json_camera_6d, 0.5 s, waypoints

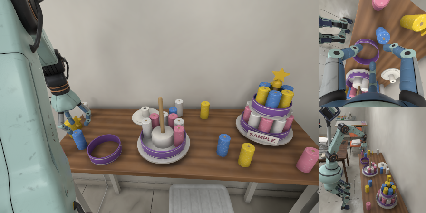R -330 72 674, 7 83 55, 21 -55 81, 55, tips 0 -36 147, 31 18 147, -31 18 147. Base. Camera 559, -7 -83 -55
{"arm": {"position": [-0.330, 0.072, 0.674], "rotation": [-0.976, -0.059, 0.207, 0.205, -0.550, 0.810], "gripper": 0.055, "thumb": [0.000, -0.036, 0.147], "index": [0.031, 0.018, 0.147], "middle": [-0.031, 0.018, 0.147]}, "base": [0.000, 0.000, 0.000]}

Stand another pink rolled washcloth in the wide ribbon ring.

{"arm": {"position": [-0.435, 0.103, 0.670], "rotation": [-0.997, 0.035, 0.073, 0.042, -0.547, 0.836], "gripper": 0.058, "thumb": [0.000, -0.037, 0.147], "index": [0.032, 0.019, 0.147], "middle": [-0.032, 0.019, 0.147]}, "base": [0.000, 0.000, 0.000]}
